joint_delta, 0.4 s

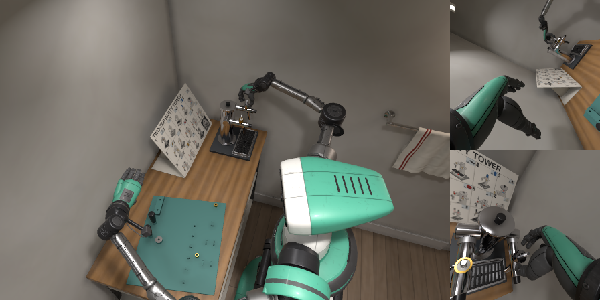R joints 61 105 -53 84 87 -57 18, 410 -685 1040, 0 0 -100, 83 -55 1, 43, tips 15 18 124, 23 76 125, 6 76 125, -10 41 66, -21 39 59. L joints 89 30 -57 66 122 -60 -76, 642 29 1161, 42 -50 -76, 14 86 -49, 96, tips 15 12 123, 21 -106 124, 4 -106 125, -13 -107 122, -28 -104 102. Torso joints 249. Base. Camera 169 502 2084, 18 -62 -76, -95 -30 2

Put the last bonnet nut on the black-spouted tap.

R535479492432630484240499t500500500i500500500m500500500r500500500l500500500
